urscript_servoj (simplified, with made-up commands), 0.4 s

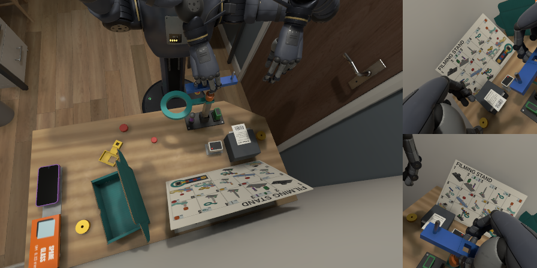R joints 151 18 -113 121 99 -53 106, 405 47 286, 2 26 -97, 100 2 3, 23, tips 14 26 124, 24 64 125, 6 64 126, -10 43 56, -22 42 51. L joints 118 64 -74 121 99 -90 41, 420 222 332, 0 0 -100, -94 35 0, 43, tips 14 -18 124, 24 -76 126, 6 -76 125, -10 -40 66, -22 -39 59. Torso joints 576. Base. Camera 750 -140 784, -33 20 -92, 24 96 12
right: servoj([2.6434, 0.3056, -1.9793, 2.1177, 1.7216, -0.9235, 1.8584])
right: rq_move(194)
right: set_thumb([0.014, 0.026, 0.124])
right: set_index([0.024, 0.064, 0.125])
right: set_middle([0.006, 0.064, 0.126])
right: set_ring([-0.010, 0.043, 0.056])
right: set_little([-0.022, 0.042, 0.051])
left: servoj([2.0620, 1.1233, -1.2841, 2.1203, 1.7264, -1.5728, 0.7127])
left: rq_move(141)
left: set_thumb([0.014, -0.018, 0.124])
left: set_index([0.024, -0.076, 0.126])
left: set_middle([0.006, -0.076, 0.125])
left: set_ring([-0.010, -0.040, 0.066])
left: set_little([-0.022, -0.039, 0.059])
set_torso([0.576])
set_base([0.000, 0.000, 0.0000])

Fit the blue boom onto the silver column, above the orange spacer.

right: servoj([2.6286, 0.2796, -1.9998, 2.1457, 1.6556, -0.8994, 1.9385])
right: rq_move(234)
right: set_thumb([0.016, 0.052, 0.115])
right: set_index([0.022, 0.051, 0.121])
right: set_middle([0.006, 0.050, 0.120])
right: set_ring([-0.011, 0.042, 0.056])
left: servoj([2.0617, 1.1249, -1.2835, 2.1211, 1.7273, -1.5718, 0.7124])
set_base([0.000, 0.000, -0.0001])
